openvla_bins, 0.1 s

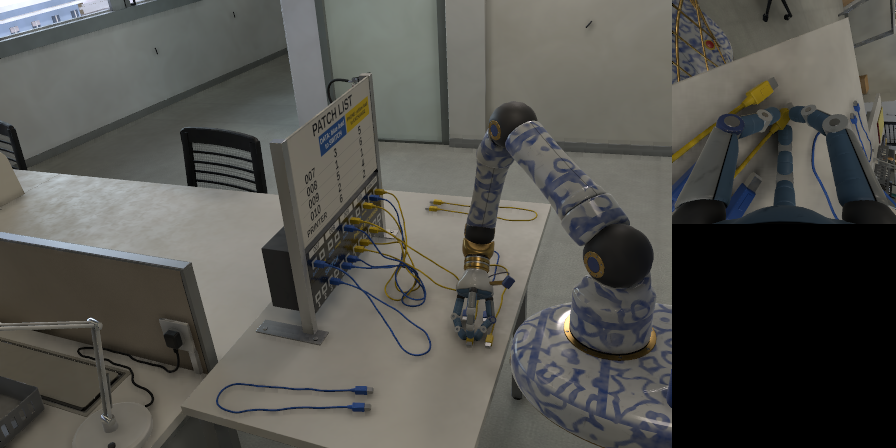R 309 250 1412, -16 92 -35, -96 -23 -17, 15, tips 0 -14 146, 13 8 147, -14 10 147. Base. Camera 938, -12 -87 -47

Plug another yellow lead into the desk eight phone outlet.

128 128 128 128 128 128 0 128 135 124 119 123 122 137 122 121 128 128 128
